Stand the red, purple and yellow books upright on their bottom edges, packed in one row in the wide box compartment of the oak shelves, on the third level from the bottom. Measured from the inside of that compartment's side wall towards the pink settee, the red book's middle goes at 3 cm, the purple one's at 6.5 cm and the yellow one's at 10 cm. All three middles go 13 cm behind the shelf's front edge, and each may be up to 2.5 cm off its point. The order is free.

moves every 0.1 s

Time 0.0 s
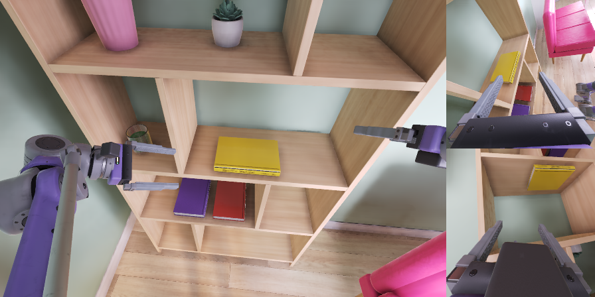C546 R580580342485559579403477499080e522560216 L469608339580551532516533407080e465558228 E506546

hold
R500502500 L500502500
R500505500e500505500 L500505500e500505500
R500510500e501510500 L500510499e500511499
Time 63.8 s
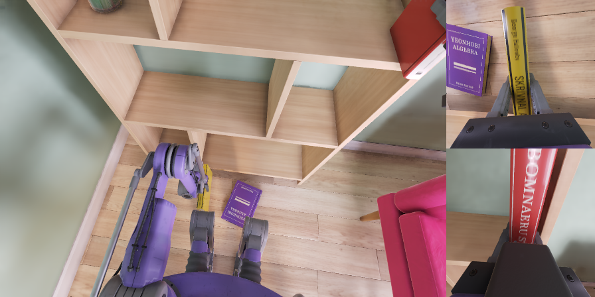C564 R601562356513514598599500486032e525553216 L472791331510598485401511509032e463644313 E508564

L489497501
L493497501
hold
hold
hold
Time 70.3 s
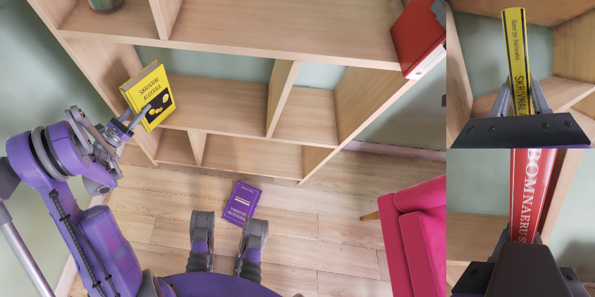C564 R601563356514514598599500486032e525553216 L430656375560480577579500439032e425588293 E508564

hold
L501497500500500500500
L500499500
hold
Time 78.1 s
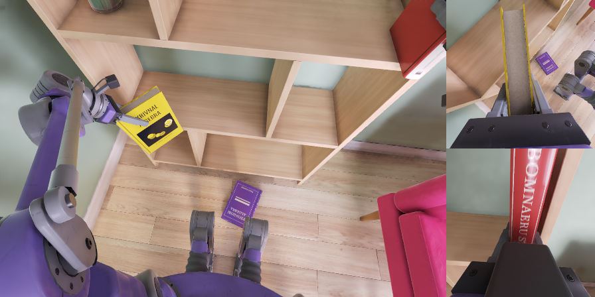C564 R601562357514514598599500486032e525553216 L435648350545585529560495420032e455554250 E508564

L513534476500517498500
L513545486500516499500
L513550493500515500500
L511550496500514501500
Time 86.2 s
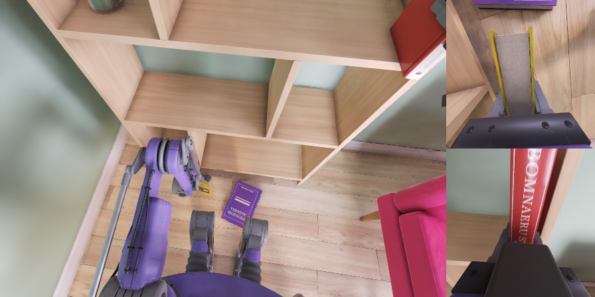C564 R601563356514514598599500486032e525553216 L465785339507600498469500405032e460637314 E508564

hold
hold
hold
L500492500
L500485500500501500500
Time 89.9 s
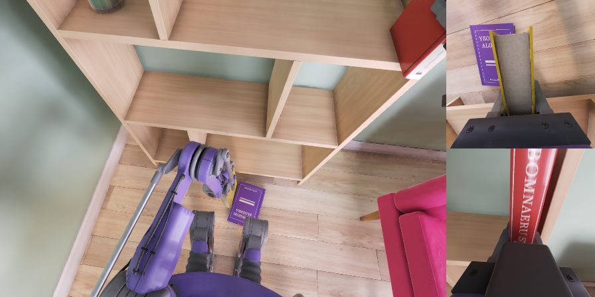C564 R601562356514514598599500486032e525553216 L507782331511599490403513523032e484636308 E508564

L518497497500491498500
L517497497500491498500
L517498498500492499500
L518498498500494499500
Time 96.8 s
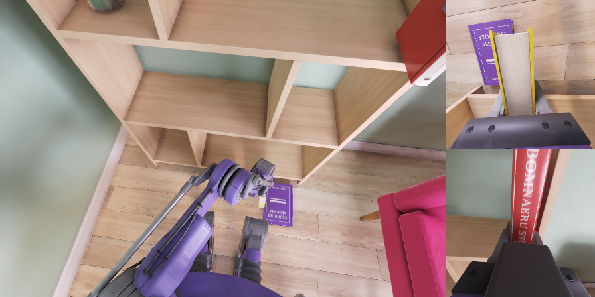C564 R596557345518508598598499482032e515556207 L550782330512599492402513513032e503642297 E508564

R483503450498506499500
R485516452497506499500
R487527457497505499500
R492539469498504499500
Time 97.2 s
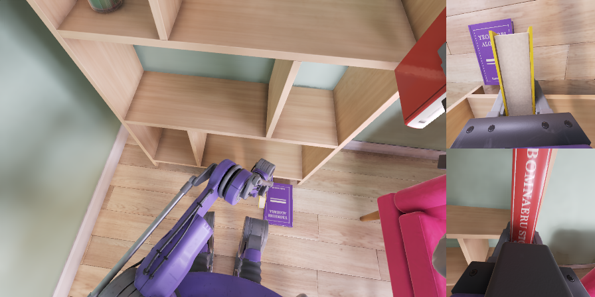C564 R590563324527514595596496474032e499565194 L550782331512599492402513513032e503642297 E508564

R498547480499503500500
R503552488499501501500
R505553493
R506553496499499501500
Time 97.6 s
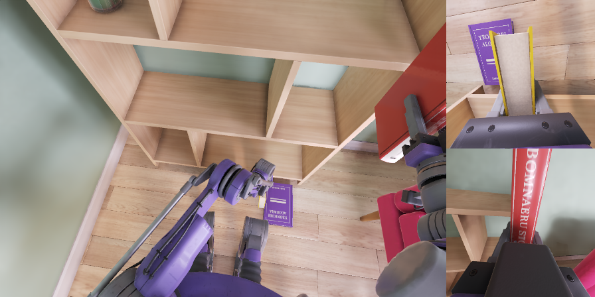C564 R591586318529516594596496471032e495569190 L550782331512599492402513513032e503642297 E508564

R505553496
R505553496499499501500
R504552496
R504552496499498501500
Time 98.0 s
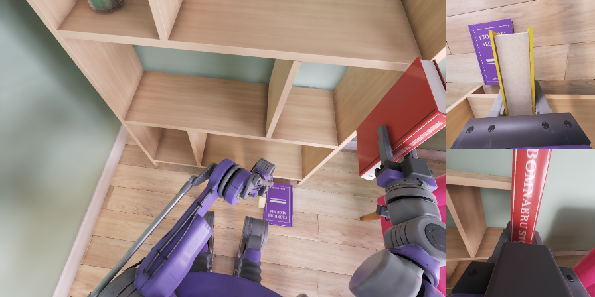C564 R593610317527518595596498473032e500564196 L550782331512599492402513513032e503642297 E508564

R503553496498498502500
R504553496497498502500
R503552495496497502500
R505552493495497502500
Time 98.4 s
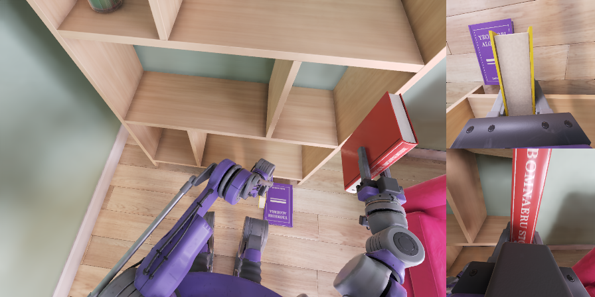C564 R595634315522523595597500477032e517555214 L550782331512599492402513513032e503641297 E508564

R505552492493497503500
R507553489490496504500
R509553487487495505500
R511552486486495506500
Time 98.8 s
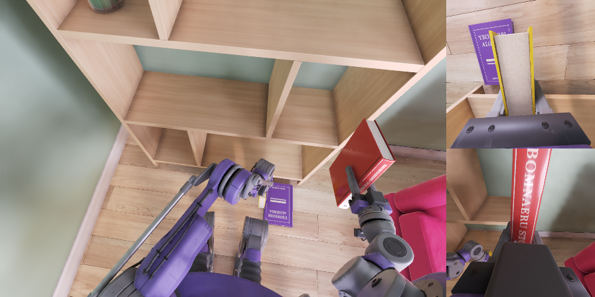C564 R598658311515539591598503483032e544554238 L550782331512599492402513513032e503641297 E508564

R511550485485494506500
R513547486484494506500
R514544487483495507500
R513542489484495506500
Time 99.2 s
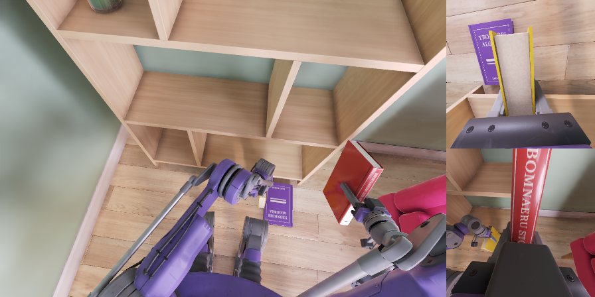C564 R603680305502561579599510490032e562561248 L550782331512599492402513513032e503642297 E508564

R512543491484495506500
R511545493483495506500
R510546495483496505500
R509548497483497504500
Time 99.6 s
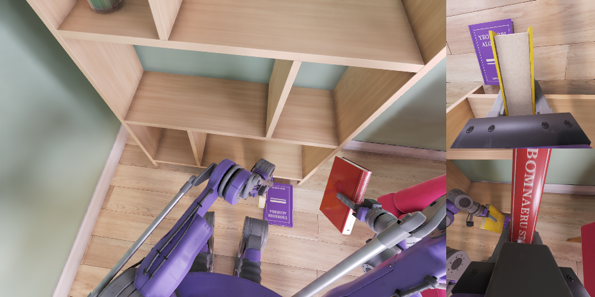C564 R608701302491580560598516493032e575570256 L550782331512599492402513513032e503642297 E508564

R507549499483497503500
R505551501483497502500
R503551502483498501500
R501551504484499500500
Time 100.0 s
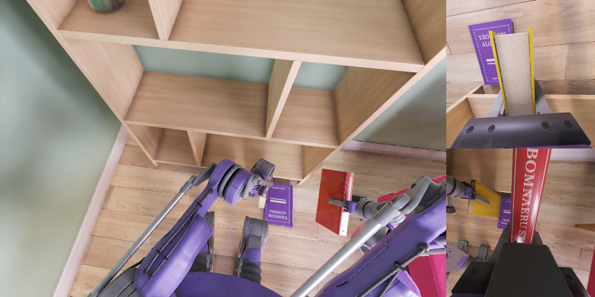C564 R610725302486593535598518492032e584585267 L550782331512599492402513513032e503642297 E508564

R500551506485499500500
R498551507485499499500
R498550507485500498500
R497550508486500498500
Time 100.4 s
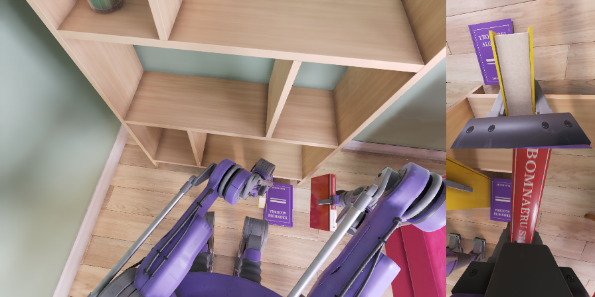C564 R610746305487598515598514490032e587604279 L550782331512599492402513513032e503642297 E508564

R496550509487500498500
R495549509490500498500
R493548508494500499500
R493543508
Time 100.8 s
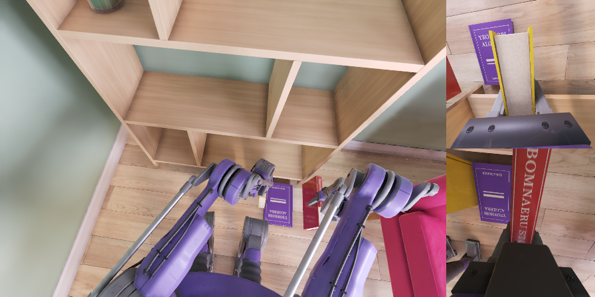C564 R608770308490599497599509487032e586627287 L550782331512599492402513513032e503642297 E508564

R494536507
R495526505500500499500
R496518503
R497509502
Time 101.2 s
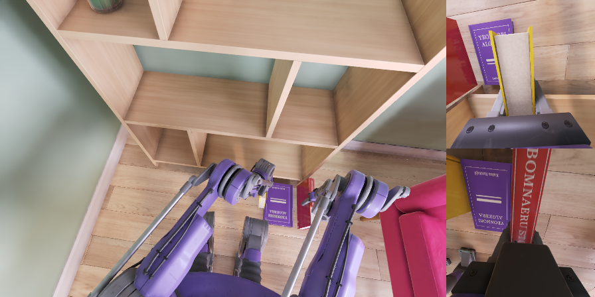C564 R605785311491599495599508487032e585640289 L550782331512599492402513513032e503642297 E508564

R499503501
R500500501
hold
hold
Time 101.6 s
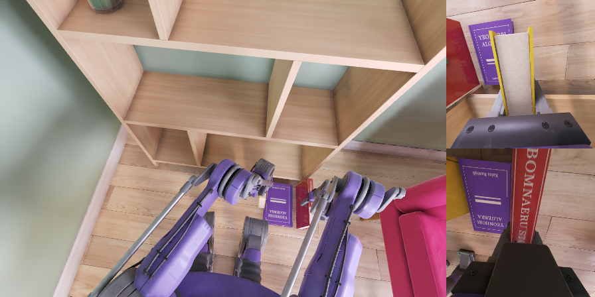C564 R605788311491599495599508487032e585642289 L550782331512599492402513513032e503642297 E508564

hold
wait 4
R500499501 L499497500
R500500502 L496497500
R499502503501500500500 L492497501
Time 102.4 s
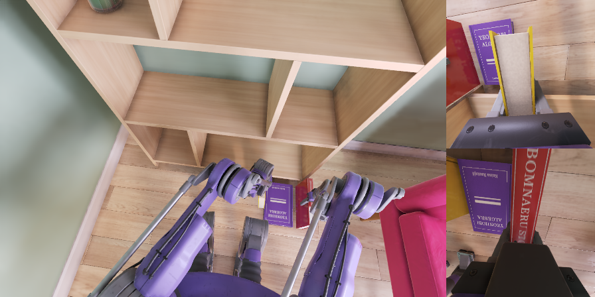C564 R605789312491599495599508487032e585643289 L549781331513599492402514513032e503641298 E508564

R499503504502500499500 L490497500
R498504504 L492497496499500498500
R498504504 L494498493499500496500
R496503503501500500500 L495498492500500495500
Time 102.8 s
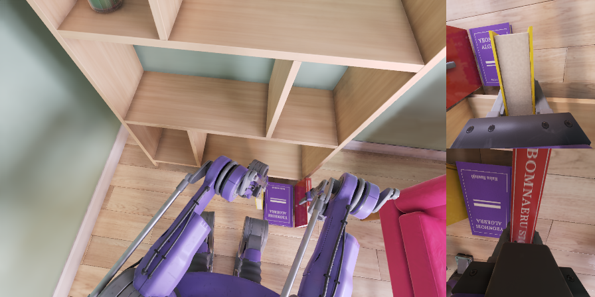C564 R604791313492600497599508487032e584645289 L546782329516598491402518513032e501640299 E508564

R495501502 L496498491500500496500
R496499501 L496499491499500496500
R498499501 L497499492499500496500
L498498494499500497500
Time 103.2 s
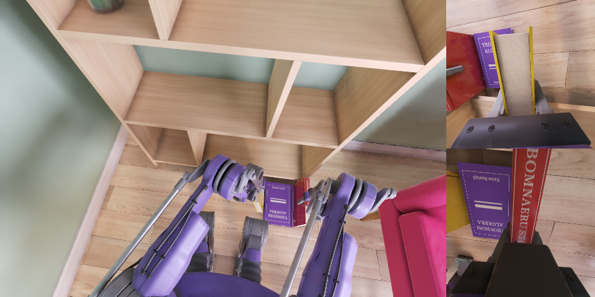C564 R603793314492600498599508487032e583646289 L545782325523597490404524512032e499640300 E508564

L498498496
L499498499500500499500
hold
hold
hold
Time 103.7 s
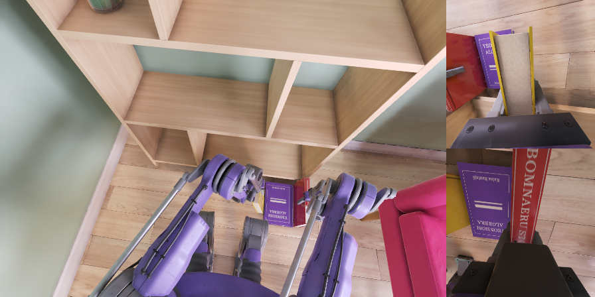C564 R603793314492600498599508487032e583647289 L544782324524597489404525512032e499640300 E508564

R497497500500501499500 L502497499
R494496500 L504497499501500500500
R493496500 L505497499
R492497501 L506497499
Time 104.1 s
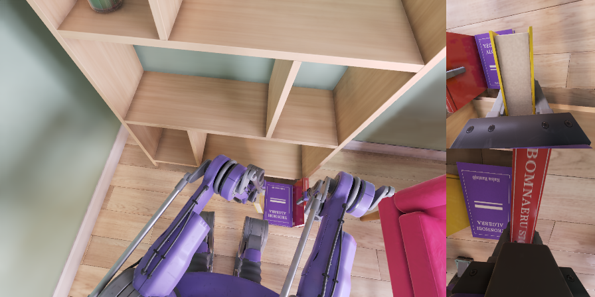C564 R601793314495600497599505487032e582646290 L545782324522597490404523513032e500639299 E508564

R491498501 L507497499
R490498502 L508498499
L507498499
hold
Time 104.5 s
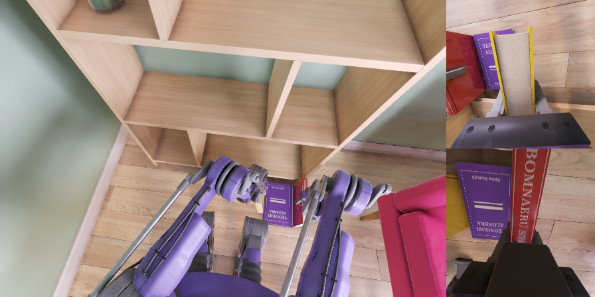C564 R600792314498600497599502486033e580645291 L547782324519598490403520513032e502639298 E508564

hold
R492495501
R491491501 L505499499
R491488501501500507500 L504499499
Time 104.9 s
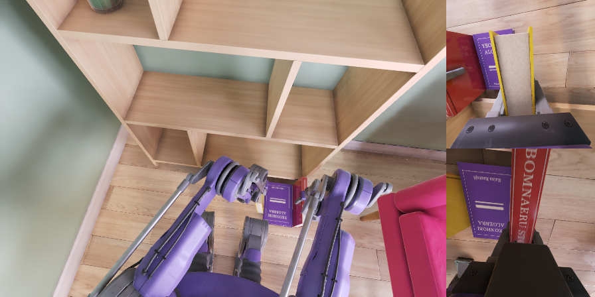C564 R600791314498600497599502486034e580644291 L547782324519598490403520513032e501639298 E508564

R491487501
R490484502501500507500
R488481502501500507500 L505499499499499495500
R487480502501500508500 L504500499
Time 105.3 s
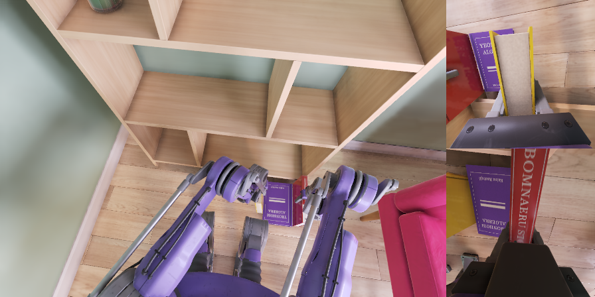C564 R598785314495600497599504487036e580639292 L546783324517598490403519513032e502640298 E508564

R487481502 L503500499500500495500
R487481502501500508500 L502500499
R486481502 L501501500
R492481501501501502500 L496502501
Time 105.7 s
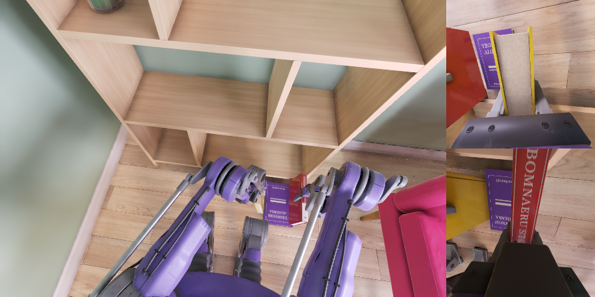C564 R593778315488599498598512487032e580632292 L546784324521597490403523513032e501641299 E508564

R491482502501500502500 L496501501500499499500
R490483501 L496500500500500501500
R489484501500500501500 L495499500
R489485502 L495498500
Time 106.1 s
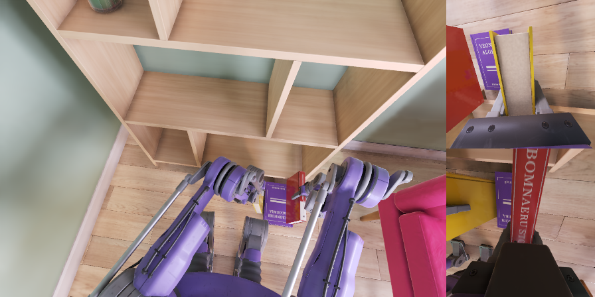C564 R589772316486599498598514487032e578626292 L544785324521597490403522513032e500642299 E508564

R488486502500500501500 L495498501
R488487501 L495497501500500501500
R487487501501500501500 L495497501
R486487502 L495498501
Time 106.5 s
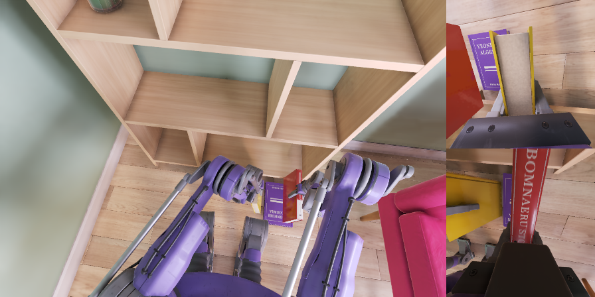C564 R583767316485599499598515487032e575621293 L542785325520597490403521513032e499642300 E508564

R485487502500500501500 L494498501
R484488502 L493497501
R483489502 L493497501
R483490503 L494498501
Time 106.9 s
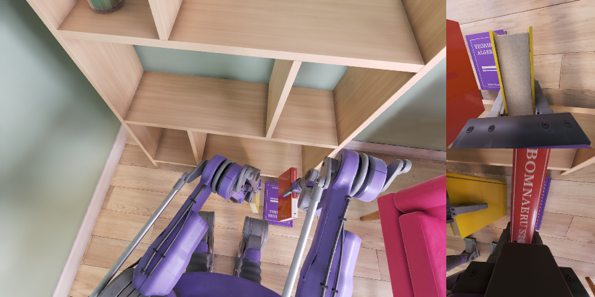C564 R576763317484599499598515487032e571616293 L539785325520597490403521513032e498641301 E508564

R483491503500500499500 L495498501
R482492502 L495497500
R482492502500500499500 L494497500
R481494503 L494498501
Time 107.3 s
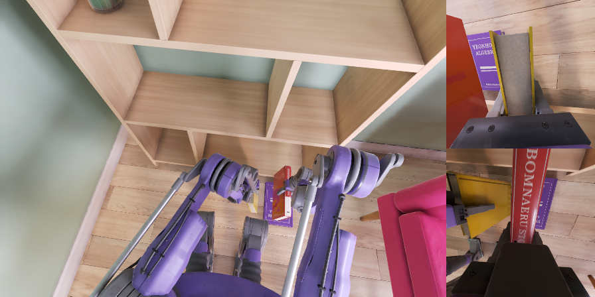C564 R569761318486599498598514486032e565613295 L537785325520598490403521513032e497641301 E508564

R480495503500500499500 L494498501
R480496503500500498500 L493497501
R480496502 L493497501
R485497502 L496498501
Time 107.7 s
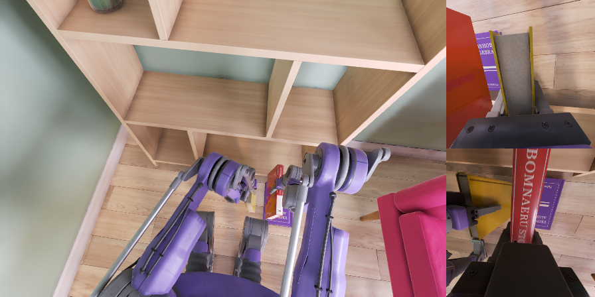C564 R559760320488599498598512486032e559612296 L534785326520597490403521513032e496641302 E508564

R491498501500499499500 L498498500
R494498501 L498498500
R494498501
L499497501
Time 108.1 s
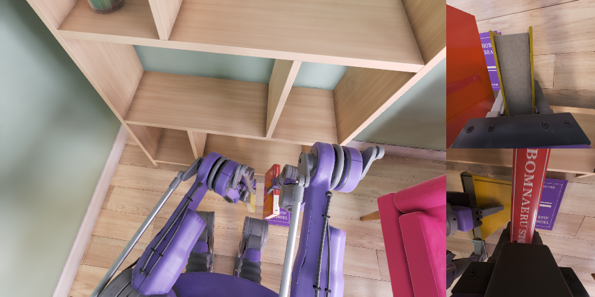C564 R557760320489599498599511487032e557612297 L534785326520597490403521513032e495641302 E508564

R499497500
hold
hold
R507501499 L500494499
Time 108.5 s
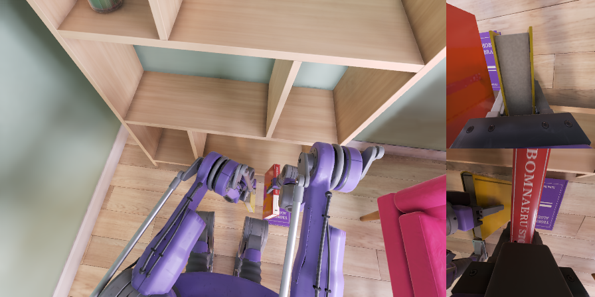C564 R557760320489599498599511487032e557612296 L534785326520597490403521513032e495640302 E508564

R515505497500501500500 L501489499500500501500
R526509495 L502483499501500502500
R535513494500500499500 L504480499501500502500
R540515493 L507480499500500502500
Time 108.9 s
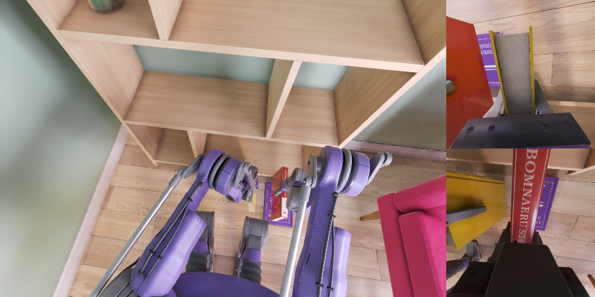C564 R569766318490599498599510487032e563617296 L535778325517598491402518513032e496635302 E508564

R540516493499500499500 L510483498500500502500
R541515493 L513488498501500503500
R541515494 L516492498501500503500
R539515494 L517495498500500503500
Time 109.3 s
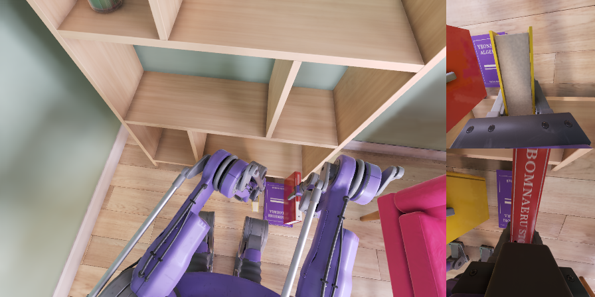C564 R587774315490599497599510486032e574626294 L541774324512599492402513513032e500631299 E508564

R536515494500501499500 L517496497500500502500
R531515495 L517497497501500502500
R526516495500500499500 L516497498501500503500
R519517497500500499500 L515498498
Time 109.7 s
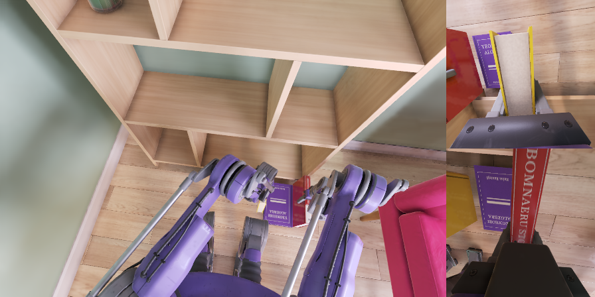C564 R600782313491600497599508486032e582634291 L548774323507599492401508513032e504632296 E508564

R513517498500500498500 L514499498500500502500
R507515499 L510501499501500502500
R502513500 L506502499
R500511500 L503501500500500501500
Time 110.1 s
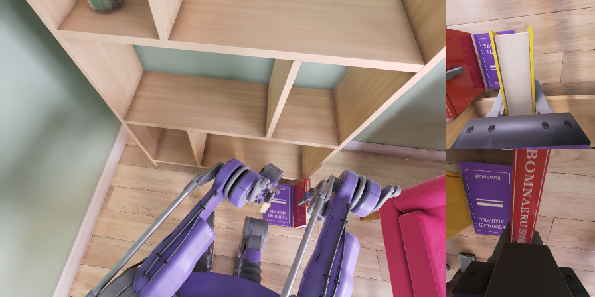C564 R602790313493600497599507486032e583643290 L552776323505600493401506513032e507635294 E508564

R499509500 L502499500
R499506500 L501498500
R499503500 L500498500
hold
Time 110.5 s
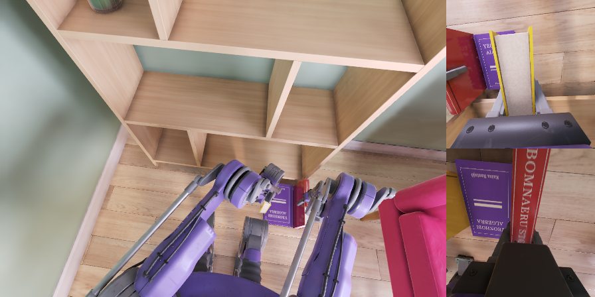C564 R602793312493600496599506486032e583647290 L552776323504600492401505513032e507635294 E508564

hold
hold
L501499500
L504502499
L504503499
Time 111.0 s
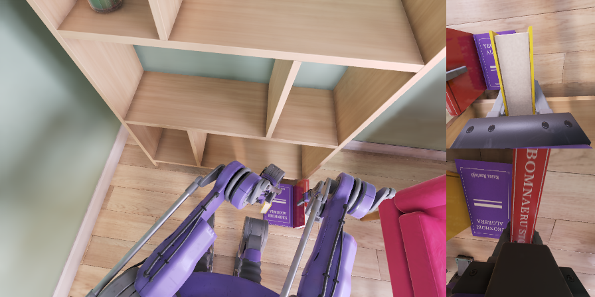C564 R602793313493600497599506486032e583647290 L553777323504600492401505513032e508637294 E508564

L502504499
L501507499
L501508499
L502509499
